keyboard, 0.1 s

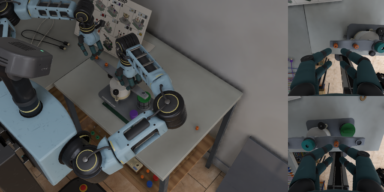R -65 991 794, -3 100 3, 70 4 -71, 15, tips 19 -16 131, 19 15 131, -19 16 131, -19 -16 131. L -226 973 943, 0 100 0, 75 0 -66, 20, tips 19 19 131, 19 -18 131, -19 -18 131, -19 18 131. Base. Camera 1230, 0 81 59, 100 0 0

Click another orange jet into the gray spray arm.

R> x8 thumb 0 2 0
